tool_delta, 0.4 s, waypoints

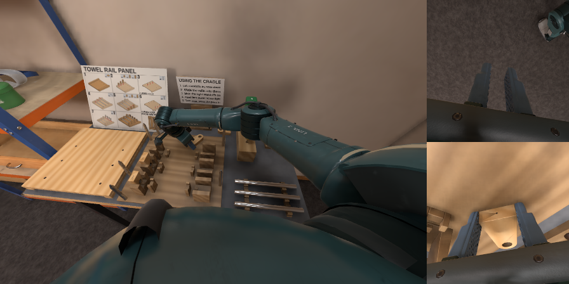R -110 504 442, 25 94 24, -69 0 72, 45. L -481 361 21, 0 100 -1, 90 0 -43, 20. Base. Head -20 48. Camera 527, 0 74 67, 100 0 0

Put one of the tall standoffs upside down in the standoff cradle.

R497500487500500500489 L500500500 B500500500
